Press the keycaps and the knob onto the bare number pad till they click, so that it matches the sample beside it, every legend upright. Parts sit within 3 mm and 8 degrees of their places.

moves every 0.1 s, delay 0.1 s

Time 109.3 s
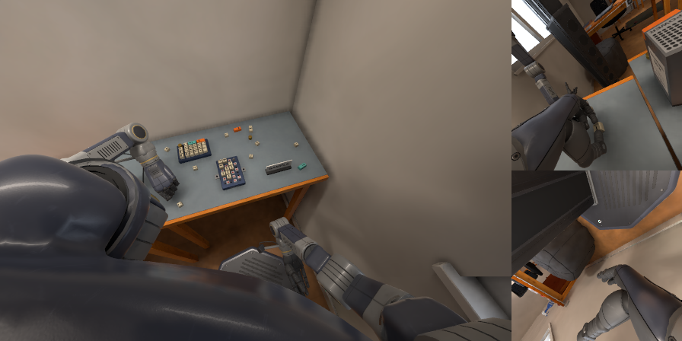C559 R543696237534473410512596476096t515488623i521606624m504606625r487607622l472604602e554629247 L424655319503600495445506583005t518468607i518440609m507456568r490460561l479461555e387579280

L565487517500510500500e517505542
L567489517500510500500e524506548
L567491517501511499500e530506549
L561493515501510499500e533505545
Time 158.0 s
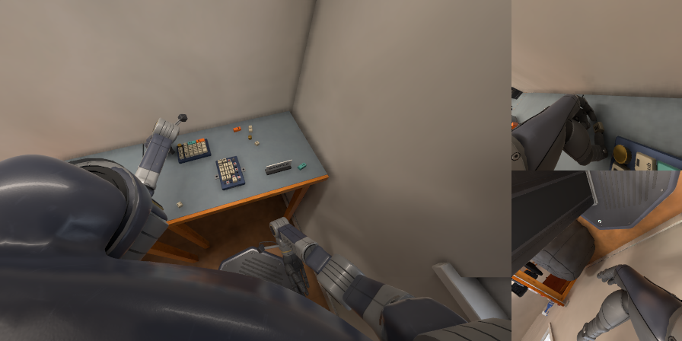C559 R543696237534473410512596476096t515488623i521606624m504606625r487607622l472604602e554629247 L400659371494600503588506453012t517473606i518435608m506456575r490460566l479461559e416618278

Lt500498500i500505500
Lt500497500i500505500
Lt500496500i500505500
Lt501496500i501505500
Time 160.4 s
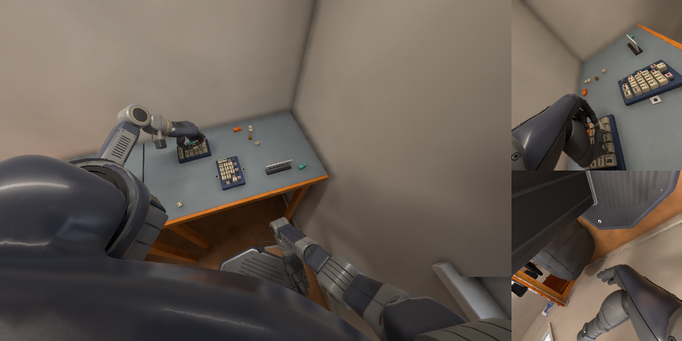C559 R543696237534473410512596476096t515488623i521606624m504606625r487607622l472604602e554629248 L443643362505600502407506463006t518469607i518441608m507456566r490459559l479459553e398600280

L538505490500554500500e512482555
L536506490500554500500e521483556
L534507490500553500500e529485555
L532507491500552500500e535485551
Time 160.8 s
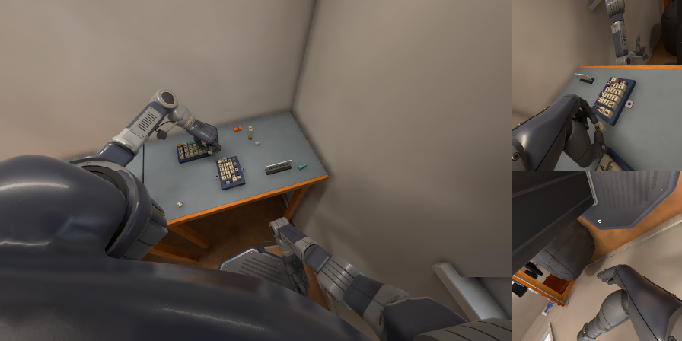C559 R543696237534473410512596476096t515488623i521606624m504606625r487607622l472604602e554629247 L459646358505600497409506542006t518469607i518441608m507456566r490459559l479459553e406593303

L529507491500548500500e537486544
L525506492500542500500e536489536
L520506493500534500500e532492527
L517505494500526500500
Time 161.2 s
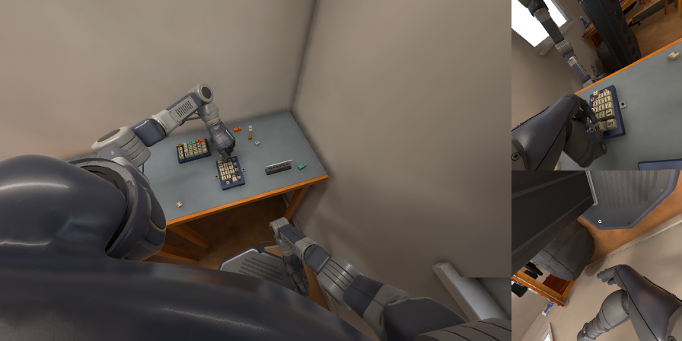C559 R542696237534473410512596476096t515488623i521606624m504606625r487607622l472604602e554629247 L469649354503600494452506588006t518469607i518441608m507456566r490459559l479459553e420588319

L512505496500518500500
L507504497500511500500
hold
L501500498501501500500
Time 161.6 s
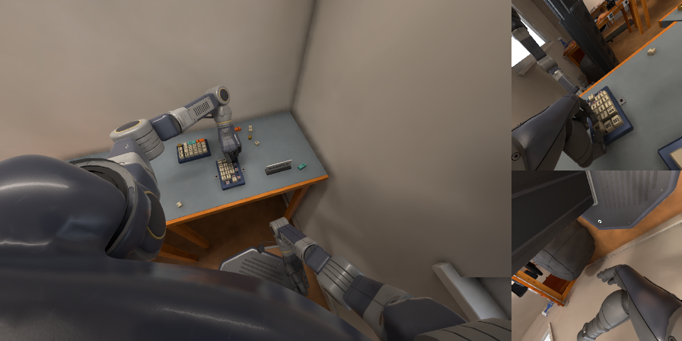C559 R542696237534473410512596476096t515488623i521606624m504606625r487607622l472604602e554629247 L473651353502600494470507595006t518469607i518441608m507456566r490459559l479459553e426588322

hold
hold
L501500500500497500500
L501501501500495500500
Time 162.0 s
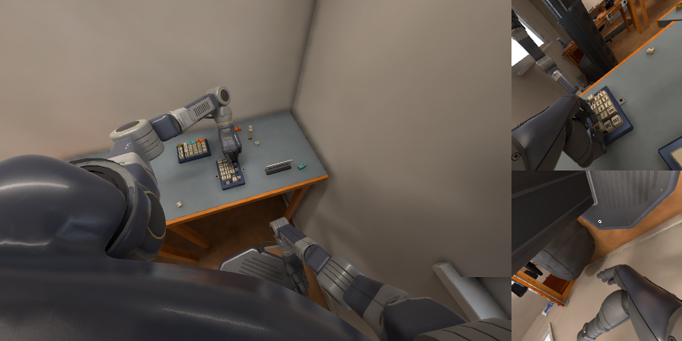C559 R542696237534473410512596476096t515488623i521606624m504606625r487607622l472604602e554629247 L473651354502600494468506595006t518469607i518441608m507456566r490459559l479459553e426588322

L501502500500496500500
L501502499
L501502499
L501503499
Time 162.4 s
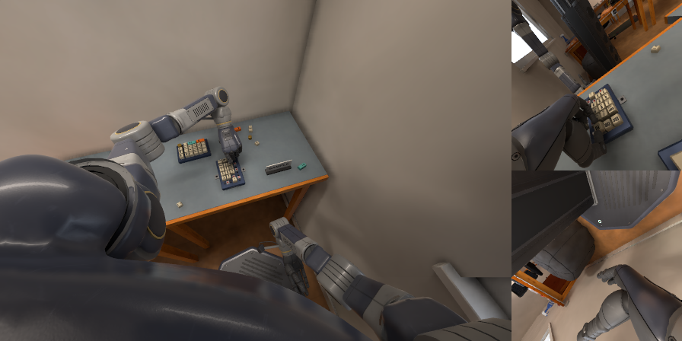C559 R543696237534473410512596476096t515488623i521606624m504606625r487607622l472604602e554629247 L473652354502600494465506593006t518469607i518441608m507456566r490459559l479459553e426589322

hold
hold
hold
Lt499499499i500502499
Lt501500500i500501500
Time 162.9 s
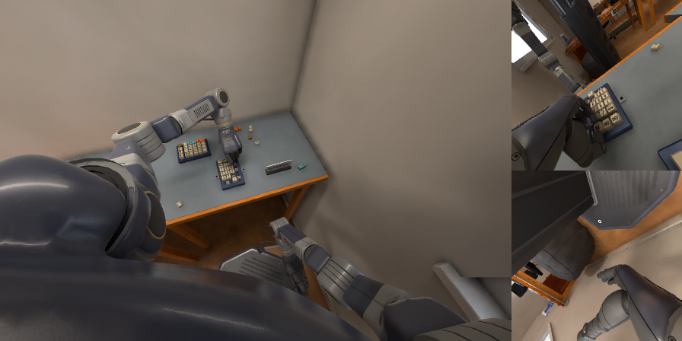C559 R542696237534473410512596476096t515488623i521606624m504606625r487607622l472604602e554629247 L473653354502600494465506593006t518469607i518441608m507456566r490459559l479459553e426589322

Lt500502500i500498500
hold
hold
Lt500499500i500497500m500500502r500500502l500500502
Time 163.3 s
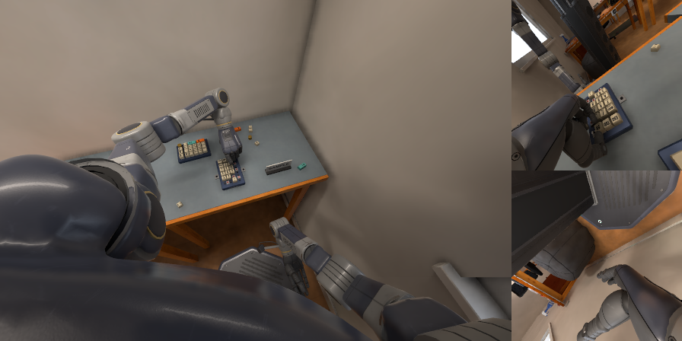C559 R542696237534473410512596476096t515488623i521606624m504606625r487607622l472604602e554629247 L473653354502600494465506593008t518471607i518439608m507456566r490459559l479459553e426589322

L500498499m500500505r500500503
Lm500500506r500500504
L500496499502500501500m500500505l500500502
L500494498505500502500m500500503
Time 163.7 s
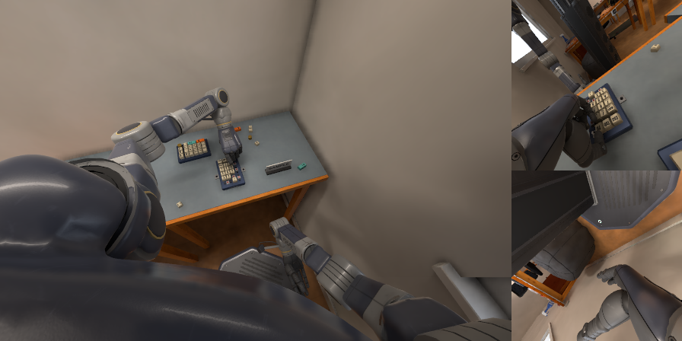C559 R542696237534473410512596476096t515488623i521606624m504606625r487607622l472604602e554629247 L473652354502600495465505594008t518470607i518437608m507456572r491459563l479459556e426589321

L501494498505500502500m500500502r499500502
L501496499503500501500l500500502
Lr500500502
L500499499l500501501
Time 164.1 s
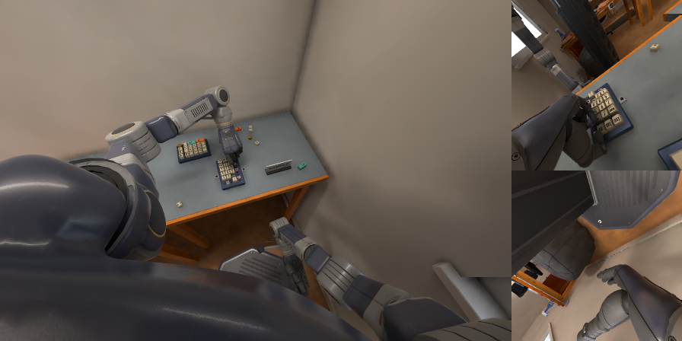C559 R543696237534473410512596476096t515488623i521606624m504606625r487607622l472604602e554629247 L473651354500600500465500594008t518470606i518437608m507457574r490459565l478459558e424588321

Lr500501501
L500500498t500495500i500505500l501502501
hold
L500500498i500505500
L500501498i501505500
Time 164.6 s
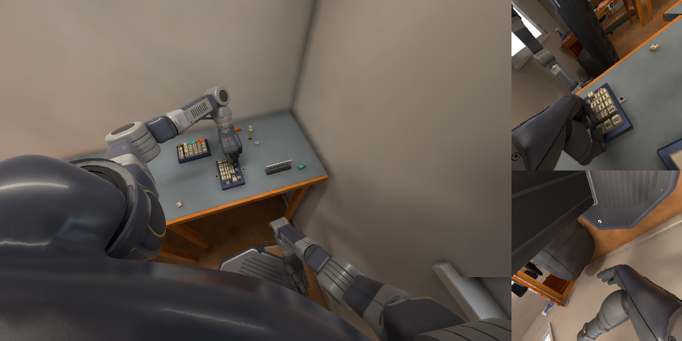C559 R543696237534473410512596476096t515488623i521606624m504606625r487607622l472604602e554629247 L473651354500600500465500594001t518465607i518441608m507457574r490460566l479461559e423588321

Lt500499500i501505500
L501501498t500499500i501505500
L501502499t500498500i501505500
L501502499t500497500
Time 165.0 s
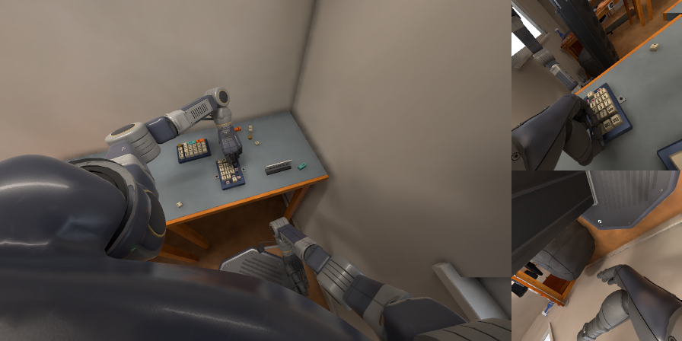C559 R543696237534473410512596476096t515488623i521606624m504606625r487607622l472604602e554629247 L473652354500600500465500594000t518464607i519447608m507457574r490460566l479461559e423589320

L500505499t500497500
L500509498t500496500
L500513499t500496500e504502501
L500518499i499500501e505503501
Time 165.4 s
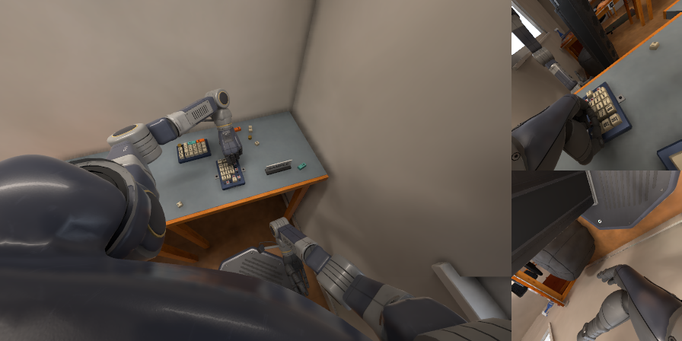C559 R542696237534473410512596476096t515488623i521606624m504606625r487607622l472604602e554629248 L473653354500600500465500594000t518460605i520449607m507456574r490460566l479461559e424589321

L500519499
L500519499
Lt500498502
Lt501499502
hold
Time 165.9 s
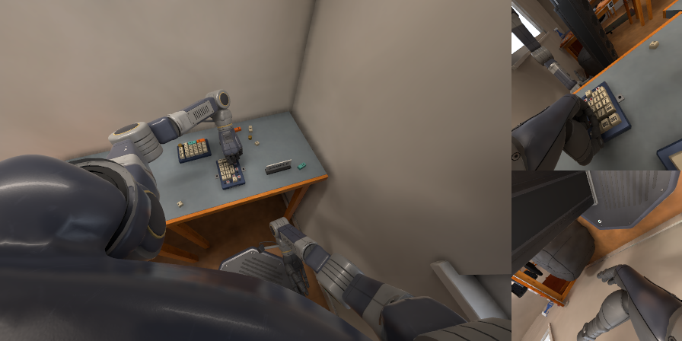C559 R543696238534473410512596476096t515488623i521606624m504606625r487607622l472604602e554629249 L473654355500600500465500594000t517461604i520449604m507456574r490460566l479461559e424589322

L500510499t501511503i498484504
L500496500t500520503i496473503
L497486496500502500500t500523503i496469503
L491483487499507499500t500518501i497475500
L482488476500516499500t500503500i500498500e482489495
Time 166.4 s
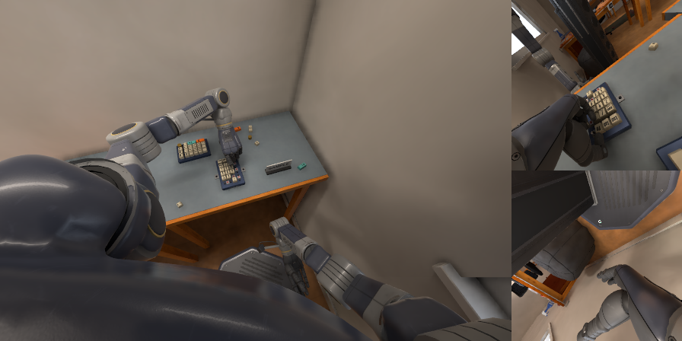C559 R543696237534473410512596475096t515488623i521606624m504606625r487607622l472604602e554629246 L472650352500600500468500595026t517480607i516423608m507456574r490460566l479461559e421588319

L472495466499525500500t500496499i501507500e476477496
L462500458499532501500i501510501e471466495
L455505451498535501500e468471487
L453508446497536501500e470473484
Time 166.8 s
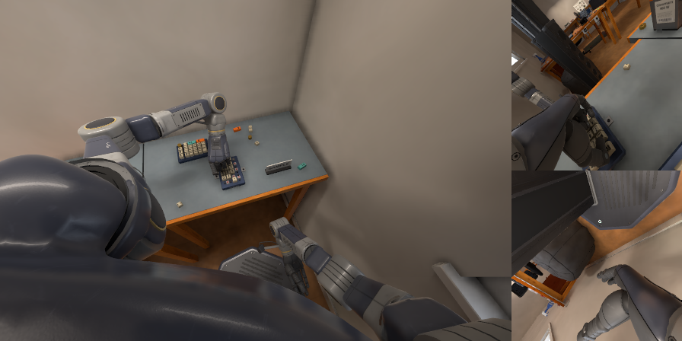C559 R542696237534473410512596476096t515488623i521606624m504606625r487607622l472604602e554629247 L458649338500600499507501600022t517479606i517427608m507456574r490460566l479461559e409577316

L452510445497536501500e473476482
L454511448497535501500e476480481
L458511453498534501500e481485482
L467510463499529501500e487490486
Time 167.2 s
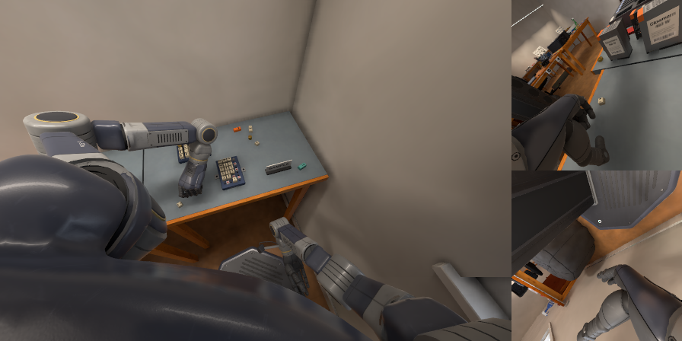C559 R543696237534473410512596476096t515488623i521606624m504606625r487607622l472604602e554629247 L439654315498600496556504583021t517478606i517428608m507456574r490460566l479461559e398568307

L477509474499520501500e493493492
L487506485499512501500e497496497
L495502494
hold
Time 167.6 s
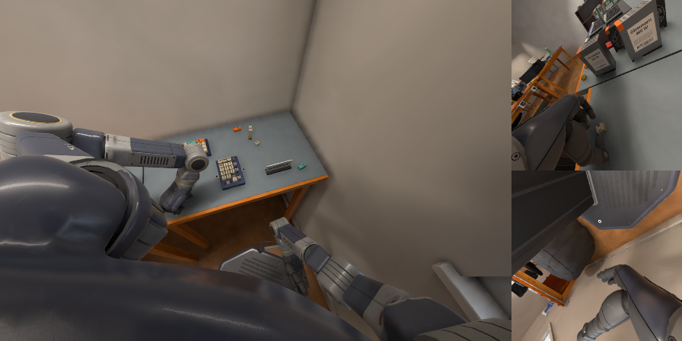C559 R543696237534473410512596476096t515488623i521606624m504606625r487607622l472604602e554629247 L430657305496600496576506565021t517478606i517428608m507456574r490460566l479461559e396566305

hold
hold
L501504499500501500500t500498501i501505500
L501507500
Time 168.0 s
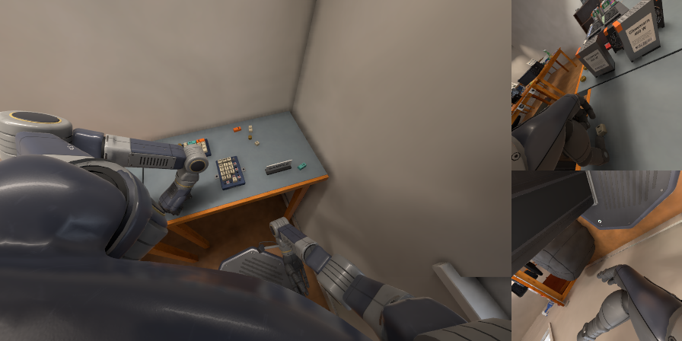C559 R543696237534473410512596476096t515488623i521606624m504606625r487607622l472604602e554629247 L430657305496600496576506565021t517478606i517428608m507456574r490460566l479461559e396566305

L501506500500501500500i501505500
Lt500497500i500505500
Lt500497500i500505500
Lt500496500i500505500
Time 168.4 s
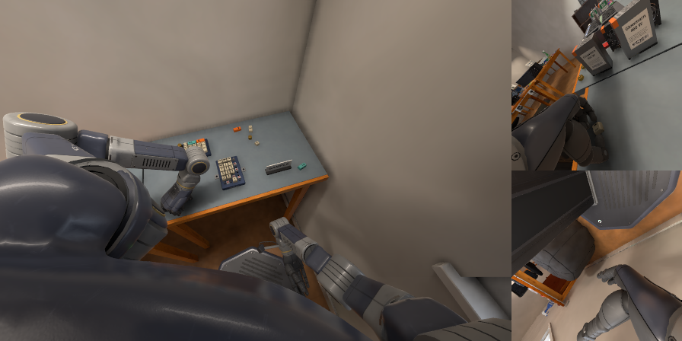C559 R543696237534473410512596476096t515488623i521606624m504606625r487607622l472604602e554629247 L430660306496600496577506564013t517475607i518436608m507456574r490460566l479461559e396567305

Lt501496500i501505500
Lt501496500i501505500
Lt500496500i500505500
Lt500496500i500505500
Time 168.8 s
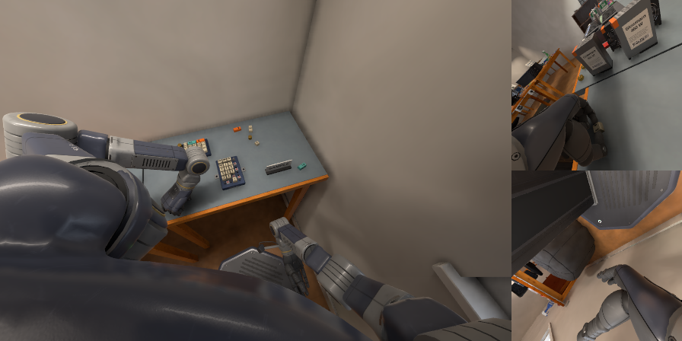C559 R543696237534473410512596476096t515488623i521606624m504606625r487607622l472604602e554629247 L430660306496600496577506564006t518470607i518441608m507456574r490460566l479461559e396567305

Lt500501499i500501499
Lt500498498i501503498m500500499r500499498l500500499
L500499499i501503497m500500497r500500497l500500498
L501497499t500496498i500504498l500500497
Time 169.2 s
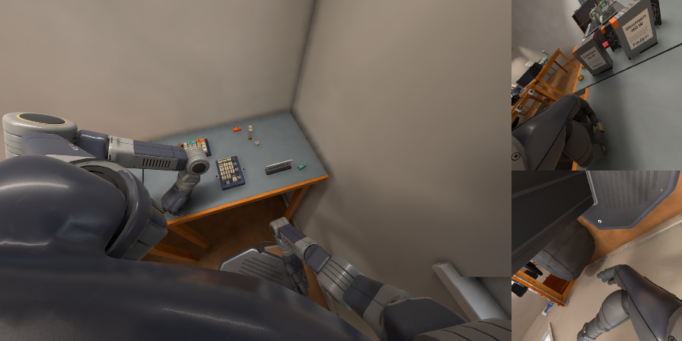C559 R543696237534473410512596476096t515488623i521606624m504606625r487607622l472604602e554629247 L430659306496600496577506564006t518470607i519442608m507456573r490460565l479461558e396567305

L503495501500495500500m500500497r500500497
L506493503501488501500i501505498m500500497r500500497l501499498
L509492507501477501500m500500497l501499498
L513491510500467500500m500500497r500499498
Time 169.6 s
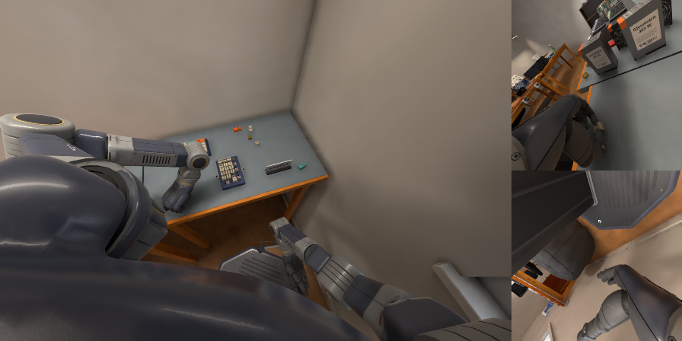C559 R543696237534473410512596476096t515488623i521606624m504606625r487607622l472604602e554629247 L432657308496600496564506577005t518469607i518441609m507456569r490460561l479460555e396568304

L517489513500457499500
L520488516500449500500m500500498r500499498l500499499e493511486
L522488519500446500500e493510485
L524488520501445500500e492512481
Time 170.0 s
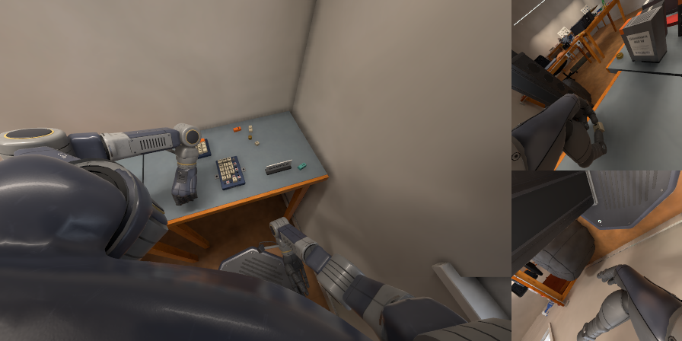C559 R543696237534473410512596476096t515488623i521606624m504606625r487607622l472604602e554629247 L440652315500600493497507600005t518469607i519441609m507456566r490459560l479459554e393573299

L524488521501445500500e490511477
L524488521501445499500e490511474
L524488521501445499500e489509470
L523489520501445500500e489508466
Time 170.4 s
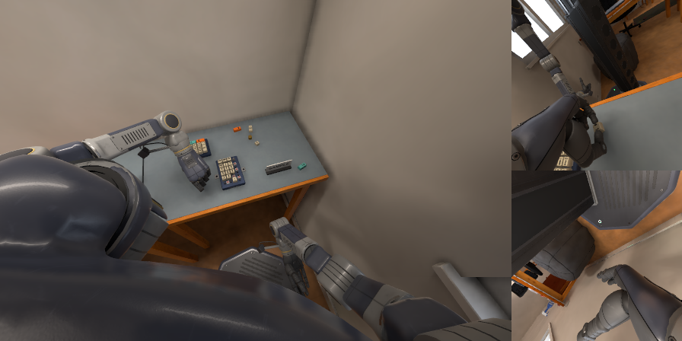C559 R543696237534473410512596476096t515488623i521606624m504606625r487607622l472604602e554629247 L451647324504600496424506565005t518469607i519441609m507456566r490459559l479459554e389577288

L521491519501445500500e490506464
L520492517501446500500e491503464
L517493514501452500500e493500470
L514495511501461500500e495497480
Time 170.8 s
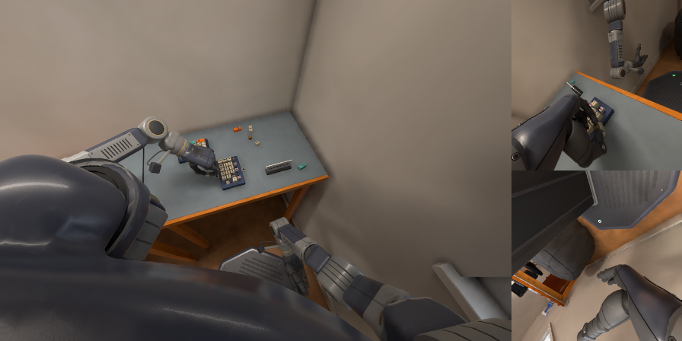C559 R543696237534473410512596476096t515488623i521606624m504606625r487607622l472604602e554629247 L458644332506600499400506500005t518469607i519441609m507456566r490459559l479459554e386578277

L511498507501473500500e497497489
L508499504501484499500e498497495
L504500501501492500500
L501500499501498500500
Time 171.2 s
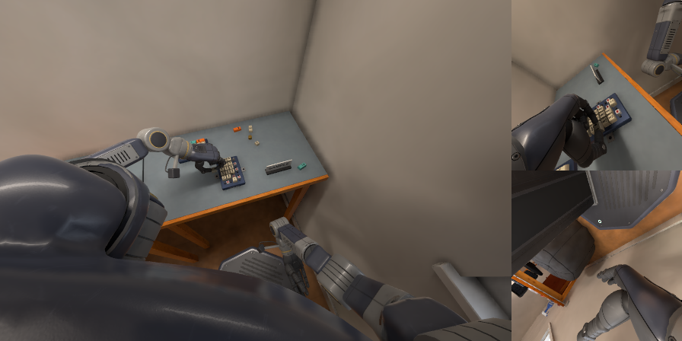C559 R543696237534473410512596476096t515488623i521606624m504606625r487607622l472604602e554629247 L462643336506600502407506464005t518469607i519441609m507456566r490459559l479459554e384576271

hold
hold
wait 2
Le501503499
Lt500499499r500499499e503510496
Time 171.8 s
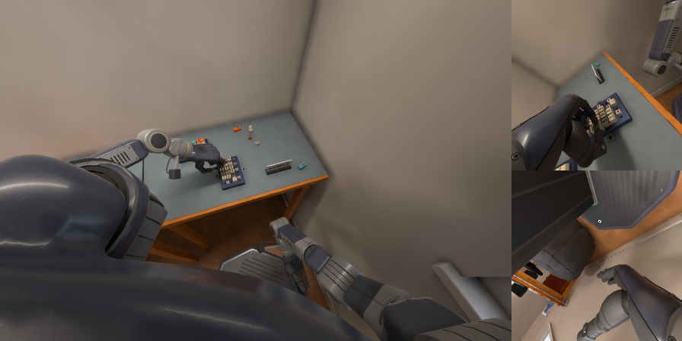C559 R543696237534473410512596476096t515488623i521606624m504606625r487607622l472604602e554629247 L462643336506600502407506465005t518469607i519441609m507456566r490459559l479459554e384577271

Le503511496
hold
hold
hold
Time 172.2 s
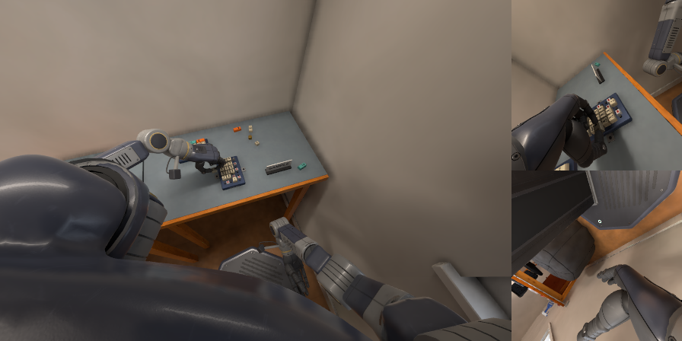C559 R543696237534473410512596476096t515488623i521606624m504606625r487607622l472604602e554629247 L462643336506600502407506465006t518470607i519441608m507456566r490458559l479459554e385580270

L504498502500491501500
L507498505500481501500
L510499507500474500500e501503499
L511501508500471500500e506520496
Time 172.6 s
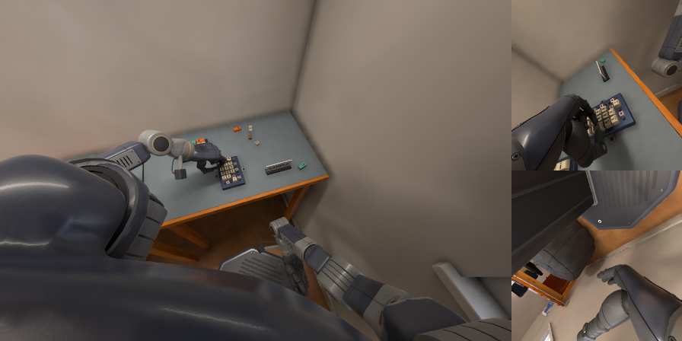C559 R543696237534473410512596476096t515488623i521606624m504606625r487607622l472604602e554629247 L463643337505600503415505448006t518470607i519441608m507456566r490458559l479459554e385580270

L512502508500469500500
L513504510501466500500
L515505513501463500500
L516506515501460500500
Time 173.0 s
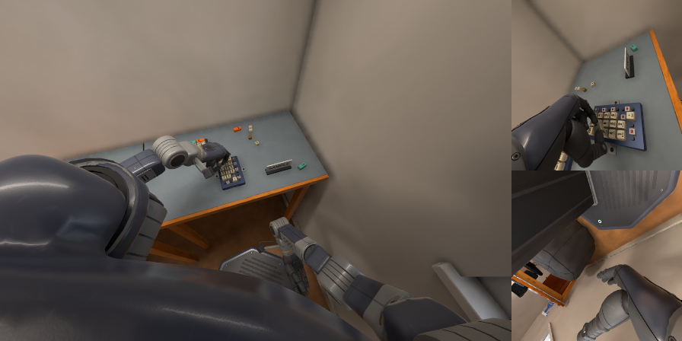C559 R543696237534473410512596476096t515488623i521606624m504606625r487607622l472604602e554629247 L469645342504600505448506415006t518470607i519441608m507456566r490458559l479459554e395601267

L517508516501455501500
L518509516501451501500
L515510510500459501500
L511511504499472501500
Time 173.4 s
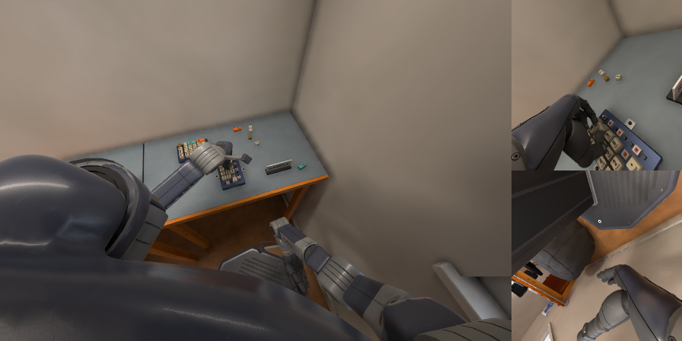C559 R543696237534473410512596476096t515488623i521606624m504606625r487607622l472604602e554629247 L476648349500600506512506401006t518470607i519441608m507456566r490458559l479459554e425624271

L505507502500485501500
hold
hold
hold
